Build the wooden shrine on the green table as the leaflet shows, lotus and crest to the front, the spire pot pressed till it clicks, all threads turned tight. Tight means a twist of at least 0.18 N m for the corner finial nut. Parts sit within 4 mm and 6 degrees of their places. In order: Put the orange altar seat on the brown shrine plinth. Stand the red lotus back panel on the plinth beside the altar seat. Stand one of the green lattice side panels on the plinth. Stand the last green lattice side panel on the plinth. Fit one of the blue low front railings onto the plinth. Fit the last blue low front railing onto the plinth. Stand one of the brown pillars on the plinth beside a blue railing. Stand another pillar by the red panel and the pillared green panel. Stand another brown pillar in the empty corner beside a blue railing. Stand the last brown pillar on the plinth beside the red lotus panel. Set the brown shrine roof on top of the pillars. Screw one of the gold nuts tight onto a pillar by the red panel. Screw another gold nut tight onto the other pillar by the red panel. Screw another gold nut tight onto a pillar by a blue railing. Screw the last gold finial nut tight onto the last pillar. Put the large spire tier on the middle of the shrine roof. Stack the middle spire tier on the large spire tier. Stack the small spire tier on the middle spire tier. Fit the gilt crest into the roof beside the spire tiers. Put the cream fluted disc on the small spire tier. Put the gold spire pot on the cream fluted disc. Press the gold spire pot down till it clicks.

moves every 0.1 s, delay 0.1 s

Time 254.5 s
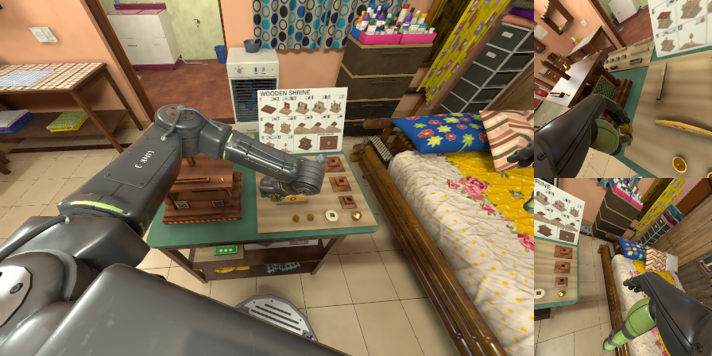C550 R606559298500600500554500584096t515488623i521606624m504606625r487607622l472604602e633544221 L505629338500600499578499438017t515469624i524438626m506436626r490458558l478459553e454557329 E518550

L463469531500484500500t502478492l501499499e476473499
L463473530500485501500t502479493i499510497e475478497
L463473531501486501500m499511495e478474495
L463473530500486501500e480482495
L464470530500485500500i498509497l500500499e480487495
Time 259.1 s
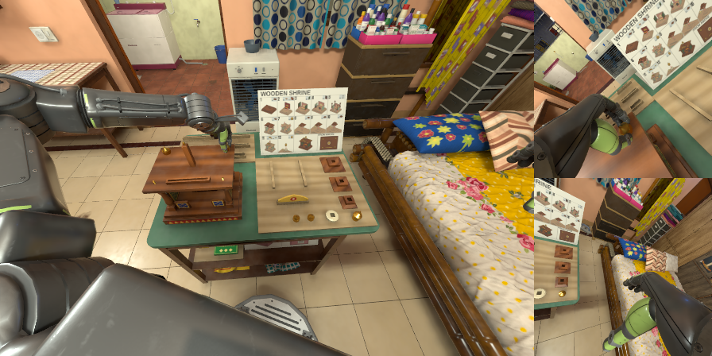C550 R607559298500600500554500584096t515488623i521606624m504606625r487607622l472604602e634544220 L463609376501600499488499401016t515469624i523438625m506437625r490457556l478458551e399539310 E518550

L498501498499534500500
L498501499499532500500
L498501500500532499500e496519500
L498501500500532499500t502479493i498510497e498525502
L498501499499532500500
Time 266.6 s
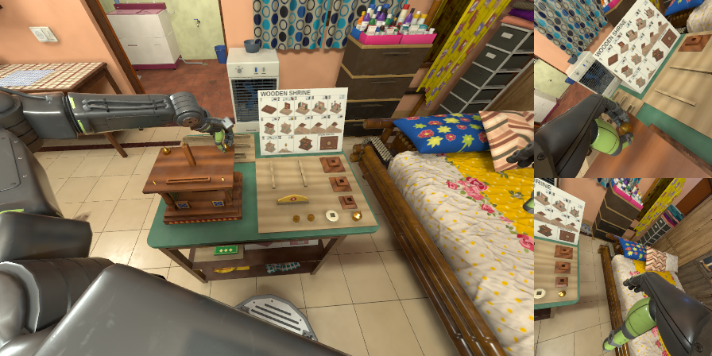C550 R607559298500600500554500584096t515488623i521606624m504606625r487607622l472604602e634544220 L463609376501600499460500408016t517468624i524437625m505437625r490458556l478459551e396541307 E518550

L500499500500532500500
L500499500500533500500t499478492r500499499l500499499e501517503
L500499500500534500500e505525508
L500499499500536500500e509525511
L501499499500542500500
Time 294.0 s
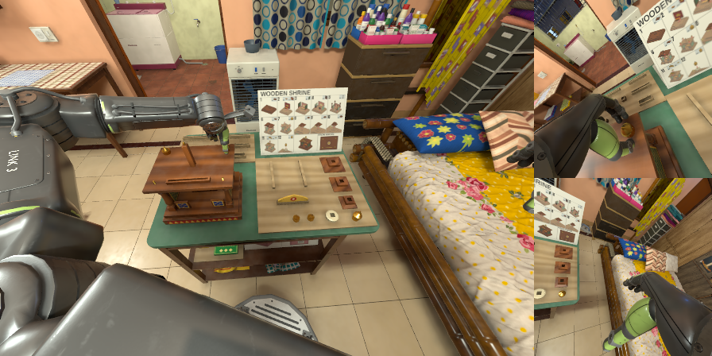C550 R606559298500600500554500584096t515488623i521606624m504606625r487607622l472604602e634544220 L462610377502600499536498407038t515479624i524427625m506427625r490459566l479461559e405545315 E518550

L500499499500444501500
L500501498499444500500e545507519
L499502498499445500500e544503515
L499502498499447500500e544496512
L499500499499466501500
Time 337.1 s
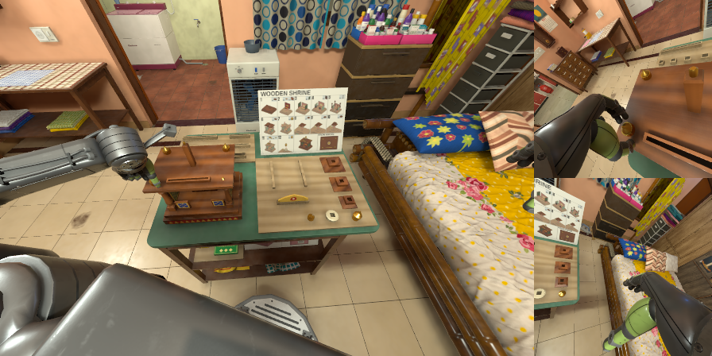C550 R607559298500600500554500584096t515488623i521606624m504606625r487607622l472604602e634544220 L413609337502600500584498447037t515480624i524427626m506428625r490460566l479461560e375554275 E518550

L500500499498442500500
L500500499498443500500e521485534
L500501498498457501500
L500499499500480501500
L500499498
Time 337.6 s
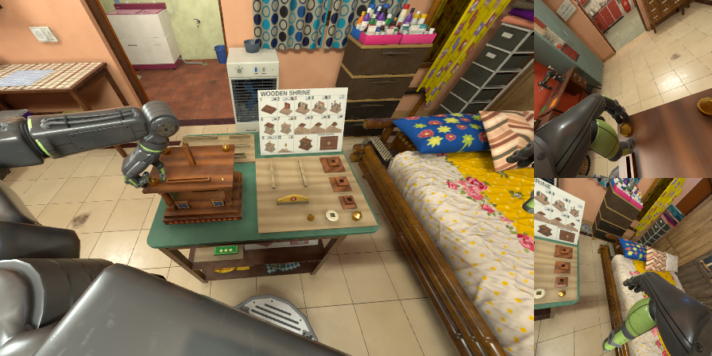C550 R607559298500600500554500584096t515488623i521606624m504606625r487607622l472604602e634544220 L414610336501600499592499540037t515480624i524427626m506428625r490460566l479461560e385547295 E518550

hold
Li500502500m500501500
Lt500489500i500511500m500511500
Li500508500
Lt500490501i500507500m500505500
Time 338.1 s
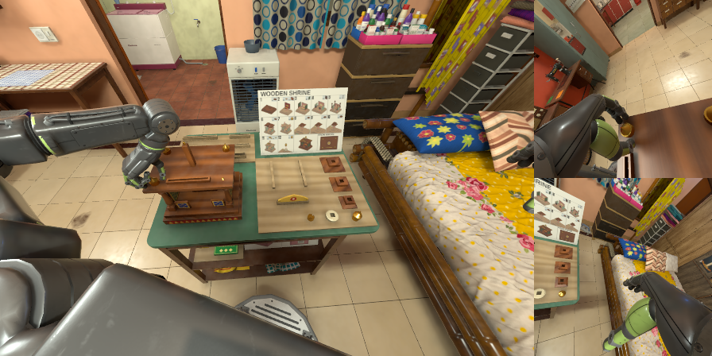C550 R607559298500600500554500584096t515488623i521606624m504606625r487607622l472604602e634544220 L414610336501600500590499544036t515480624i524428626m506428625r490460566l479461560e385547296 E518550

Lt500501500m500500499
Lt500492497i499506498m500504498r500500499l500500499
Lt501483494i498510497m500509497r500500497l500500497
Lt501484495i499508497
Lt501483495i499508497m500508497r500500497l501500497
L500499498500514500500r500500497l501499497
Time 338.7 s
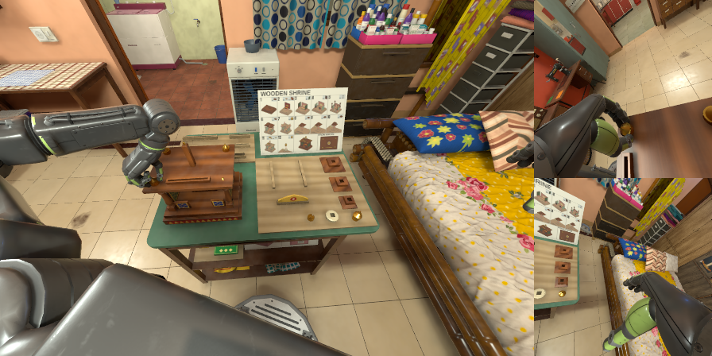C550 R607559298500600500554500584096t515488623i521606624m504606625r487607622l472604602e634544220 L414610336501600499590499544018t516471624i523439625m506438625r490460564l479461557e385547296 E518550

L500500499500537500500i499508498
L500500499500553500500r500500497l500500498
L500500498500557500500t501481494i498509498m499509497r500500497l500500498
L501500498500558500500t501479493i498510497l500500498
L501500498500557500500t501476492i498512496m499511496r499499498l500499498
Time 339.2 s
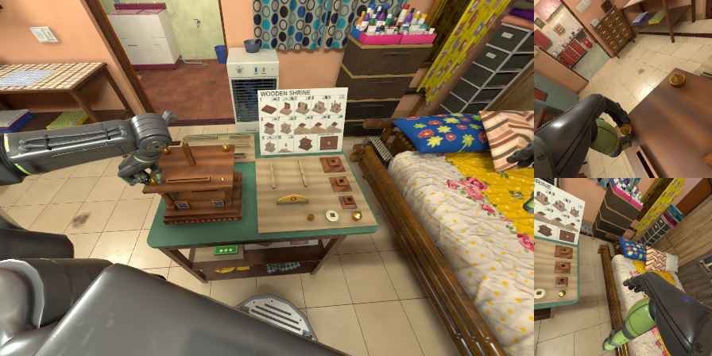C550 R607559298500600500554500584096t515488623i521606624m504606625r487607622l472604602e634544220 L413610337501600499598498479017t516471624i524439625m507438624r491460560l479460554e379551285 E518550

L501501498500557500500r499499498e483525436
L501501498500556500500l500499499
L501501498500553499500t500479493i498511496r500499499l500499499e494509445
L501501498500549499500
L501501498500546499500t500482494i498510497m500510496r500498499
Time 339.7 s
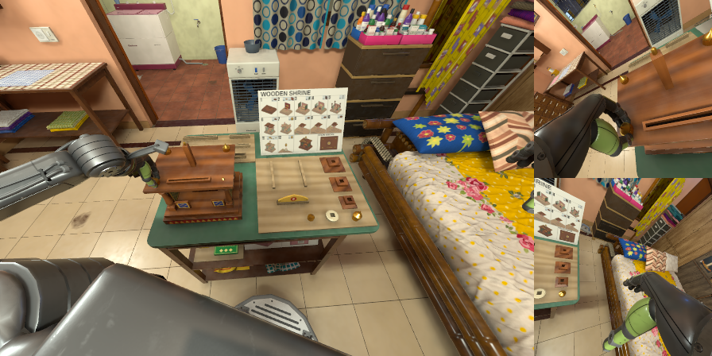C550 R607559298500600500554500584096t515488623i521606624m504606625r487607622l472604602e634544220 L414610337501600499533498406016t516470624i524439625m506438625r490459557l478459551e372560256 E518550

L500501498500544499500t500483494i498509497
L500501498500542499500m500509496e500500490
L500501499500541499500t500484495
L500501499500542499500
L500501499500543499500t501481494i498510497m499511496e500502517
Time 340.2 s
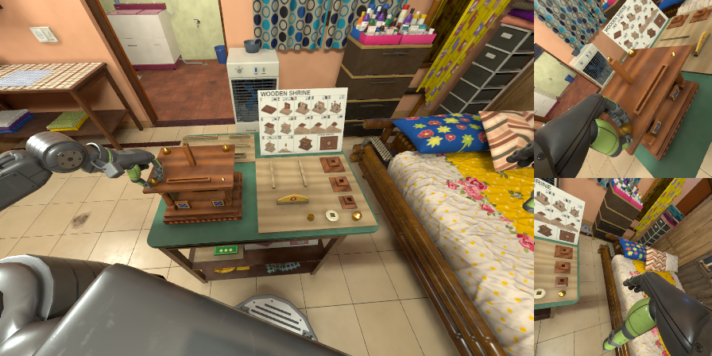C550 R607559298500600500554500584096t515488623i521606624m504606625r487607622l472604602e634544220 L413609337500600500455500411017t515470624i524439625m506438625r490457556l478458551e371559248 E518550

L500501499499545499500t501480493i498510496
L500501499499551500500
L500501499499556500500
L500500499499558499500t501479492i498511496m500511495
L500500499499558499500t501478492m500512495
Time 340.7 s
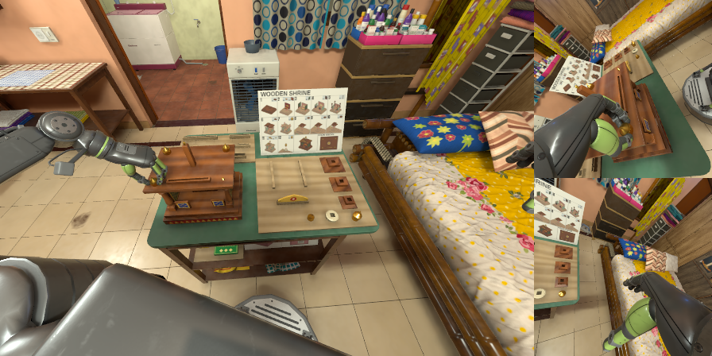C550 R607559298500600500554500584096t515488623i521606624m504606625r487607622l472604602e634544220 L413610337500600501402501479017t515470624i524439625m505438625r490457556l478458551e372557264 E518550

L500500499499558500500
L501500499499558501500
L501500499499558501500e522489543
L501500499499557500500
L500500499499558500500e520490530
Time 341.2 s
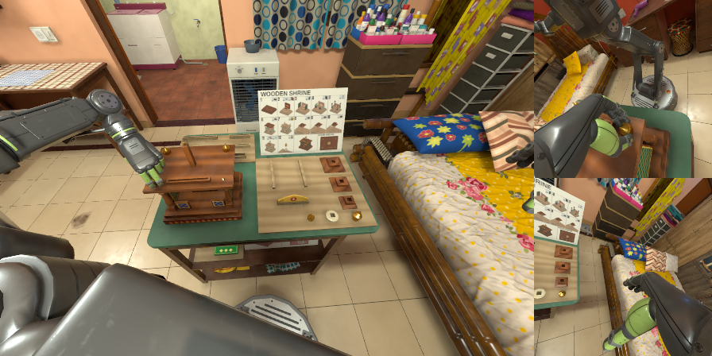C550 R607559298500600500554500584096t515488623i521606624m504606625r487607622l472604602e634544220 L414610337502600501426500567016t516470624i523439625m505438624r490457556l478458551e381551288 E518550

L500500498499558501500
L501499498499558501500
L501500499499547501500
L500500499499525501500
hold
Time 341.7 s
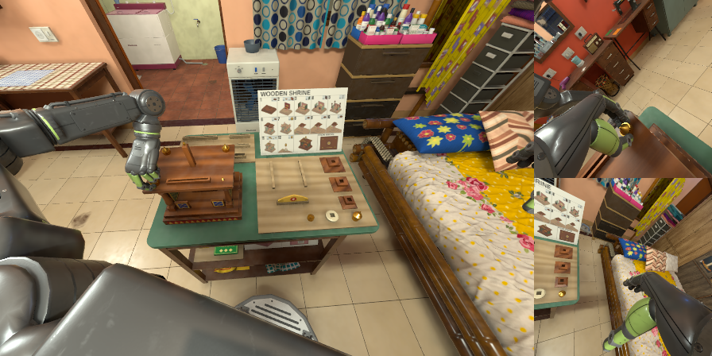C550 R607559298500600500554500584096t515488623i521606624m504606625r487607622l472604602e634544220 L414610336502600500521500598017t516470624i523439625m505439624r490457556l478458551e387548298 E518550

hold
L500500498500499500500t500481494i499509497m500509496
L500499498500498500500t500493498i500503499m500504499
L500499498500497500500t500501500i500499500m500499500
L500499499500493500500t500503500i499497500m500497500
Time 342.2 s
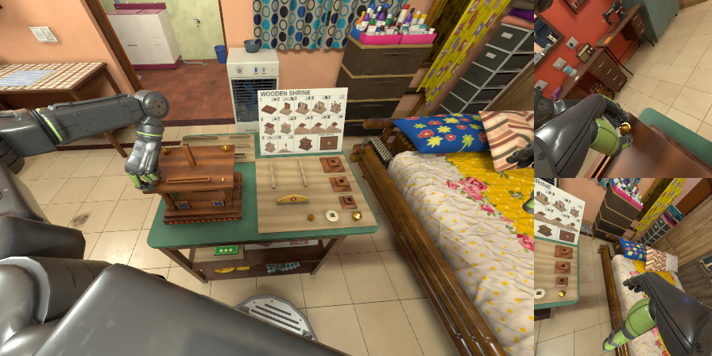C550 R607559298500600500554500584096t515488623i521606624m504606625r487607622l472604602e634544220 L414610336502600499533500594017t516471624i524439625m505438625r490457556l478458551e388548299 E518550

L500499499500475500500t500504500i499495500m500495500
L500498499500455500500t500508500i500489500m500490500r500501504l501502502e494501491
L500497499501445500500l500502505
L500497499501443500500t499504500m501495500r500503504l501502505
L500498499500444500500t499500500i500499500r500501505l500501503
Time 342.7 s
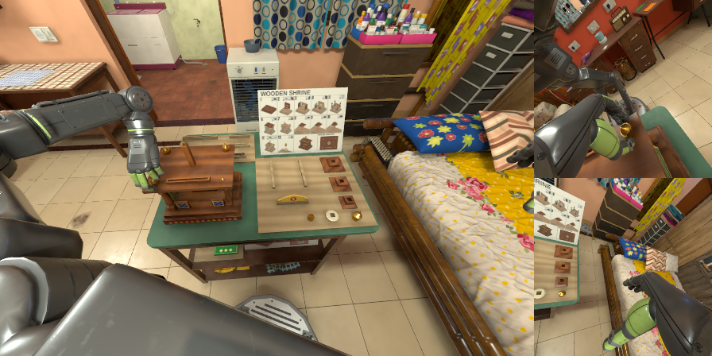C550 R607559298500600500554500584096t515488623i521606624m504606625r487607622l472604602e634544220 L414609337501600500476500597035t516479624i523429625m505429625r490458559l479460553e385548295 E518550

L500498499500443499500r500501505l500500502
L501499499501443499500l500500502
L501499499501443500500
L501498499501442500500r500500501l501500502e484514449
L501498499501443500500m500499501r500500501
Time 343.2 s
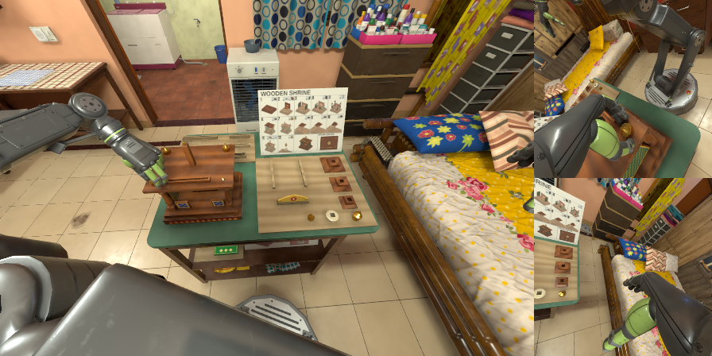C550 R607559298500600500554500584096t515488623i521606624m504606625r487607622l472604602e634544220 L414609337501600500404501528036t515479624i524428625m507428624r490460565l478461558e376553277 E518550

L501499499501444500500m500499501e491516448
L500499499501444500500l500500501
L501498499501450499500
L501499499501455500500e499501471
L501499499501458500500
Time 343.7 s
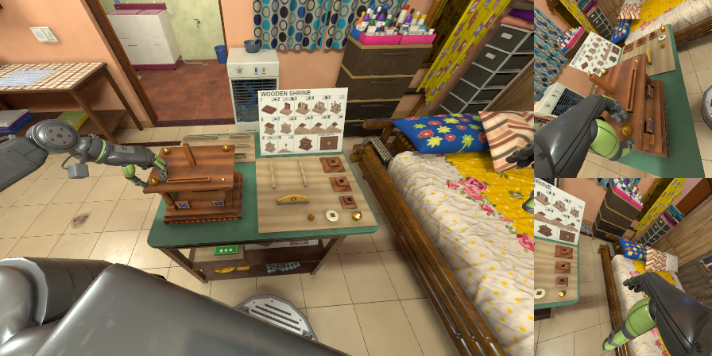C550 R607559298500600500554500584096t515488623i521606624m504606625r487607622l472604602e634544220 L413609337501600499426500433037t515479624i524428625m506427625r490460566l479461559e372559253 E518550

L501499499501458500500e501499489
L501499499500459500500e501503498
L501498500500459500500
L501498501501457500500
L500499501501456500500e501499527
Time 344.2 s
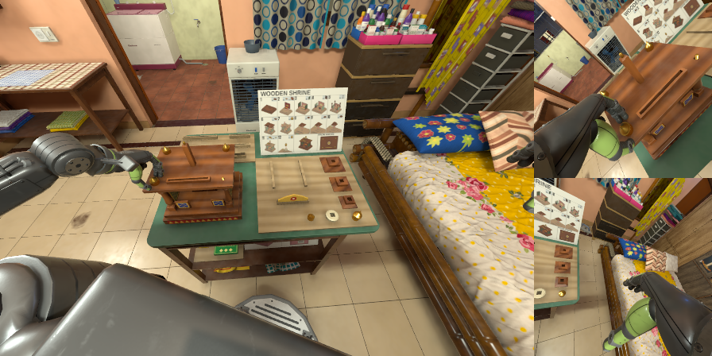C550 R607559298500600500554500584096t515488623i521606624m504606625r487607622l472604602e634544221 L413609337501600499493499400037t515479624i524428625m506427626r490460566l479461560e371559248 E518550

L500500500500452500500
L500499500499447500500
L500500500499444500500
L500500500499444501500
L500500500499443501500
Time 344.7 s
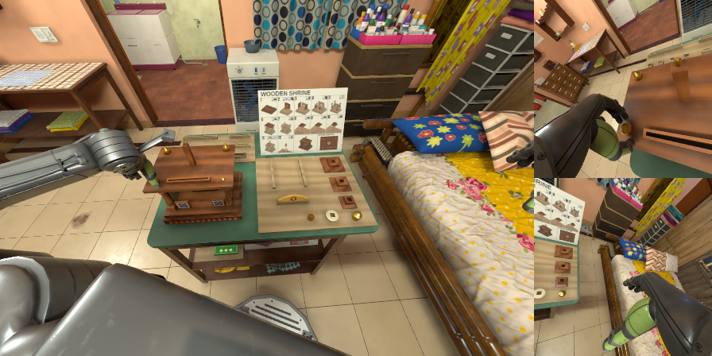C550 R607559298500600500554500584096t515488623i521606624m504606625r487607622l472604602e634544220 L414609337502600499567498426037t515479624i524428625m506427626r490460566l479461560e374555270 E518550

L500500499499442501500e524486552
L499500499499442501500
Re500499498 L499501499498444500500e521488533
L500501498499461500500
hold
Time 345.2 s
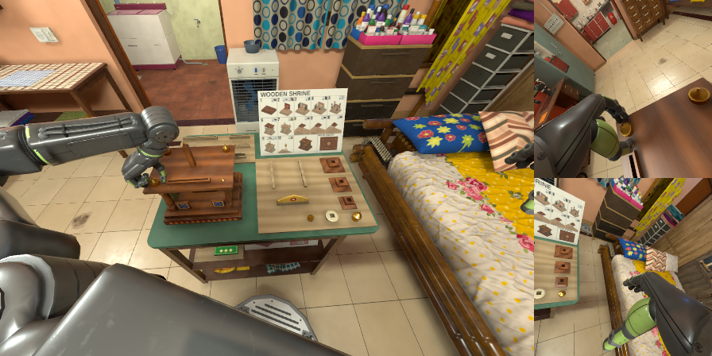C550 R607560298500600500554500584096t515488623i521606624m504606625r487607622l472604602e634544220 L414611337501600500598499521037t515479624i524428625m506427626r490460566l479461560e384549294 E518550

L500499498499497500500
hold
hold
hold
hold
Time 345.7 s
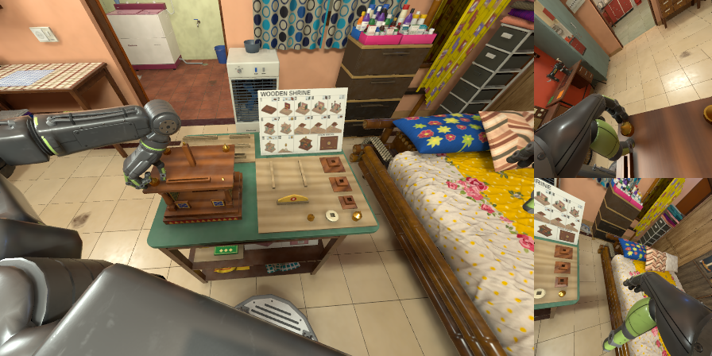C550 R607559298500600500554500584096t515488623i521606624m504606625r487607622l472604602e634543220 L414610337501600499590499544037t515479624i524428625m507427626r490460566l479461560e386548296 E518550

Lt500492501i500508501m500510500
Lt500498500i500500501m500502499
Lt501492499i500503500m500504499r500500499l500500499
Lt500495500i500507500m500505500r500500501l501500500
Lt500497500i500507499m500504500r500500501
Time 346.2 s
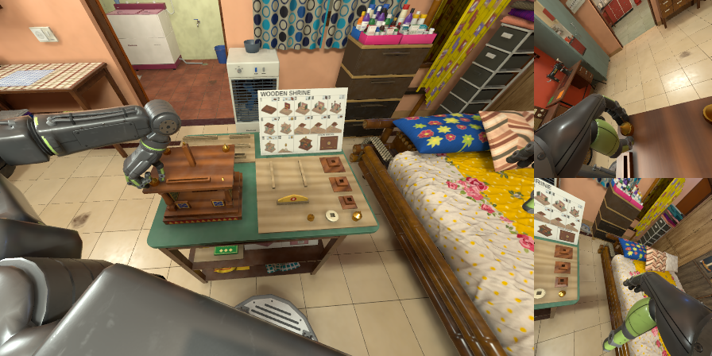C550 R607559298500600500554500584096t515488623i521606624m504606625r487607622l472604602e634543220 L414610336501600499590499544029t515474624i524430626m507432625r490460566l479461559e386548296 E518550

Lt500503500i500506499m500504500r500500501l500500501
Lt500496499m500501499r500500499
Lt501490497i499505498m500504498r500500497l500500498
Lt501484496i499508498m499506498
Lt501484496m499506498r500500497l501500497
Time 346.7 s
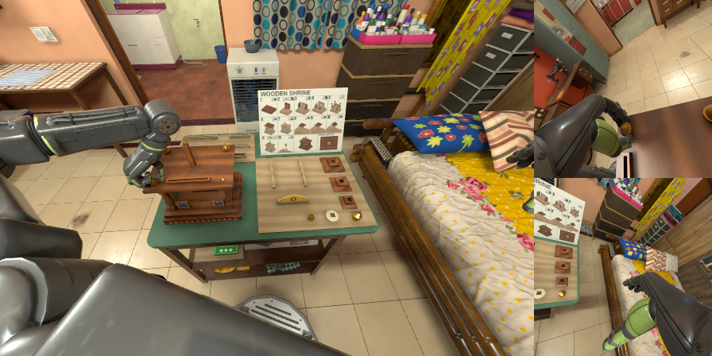C550 R607559298500600500554500584096t515488623i521606624m504606625r487607622l472604602e634543220 L414610336501600499590499544019t515471624i524437625m507437624r490460565l479461559e386548296 E518550

L500498499500508500500i499508498r500500497l501499497
L500499499500529500500t501484495i498509497m500507497r500500497
L500499498501547500500i498510497r500500497l501500498
L500499498501554499500t501484495r500500497l500500498
L500499499500555499500l500500498
